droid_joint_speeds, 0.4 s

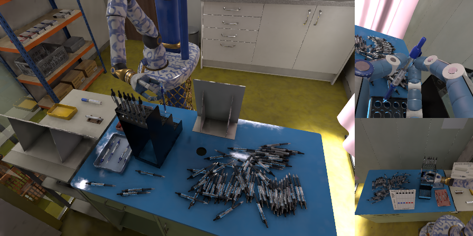R joints 7 26 17 121 106 68 -59, 516 291 329, 28 96 -6, 96 -28 -1, 7, tips 0 -18 146, 7 5 146, -5 4 147. Torso joints 540. Base. Camera 1039 642 858, -60 -33 -73, -41 91 -7

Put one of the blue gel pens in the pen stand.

[-0.03, 0.03, 0.01, 0.03, 0.04, -0.03, -0.07, 1.00, 0.000, 0.000, 0.000, 0.000, 0.000, 0.000, 0.000, 0.000, 0.000, 0.000, 0.000, 0.000, 0.000]
